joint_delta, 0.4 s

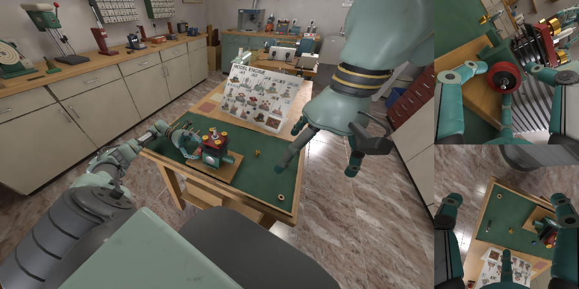R joints 112 14 -77 104 -110 127 139, 383 -4 292, 0 0 -100, 0 100 0, 142, tips 0 -82 147, 71 41 147, -71 41 147. L joints 23 57 -22 65 -73 115 -137, 436 357 67, 9 -99 -8, 0 -8 100, 68, tips 0 41 146, 37 -22 146, -36 -22 146. Torso joints 276. Base. Head 33 44. Camera 94 47 535, 60 39 -70, 55 -84 0

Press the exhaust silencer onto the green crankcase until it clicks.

L521511479457483548459499t500501501i500500500m500501500 B500500500
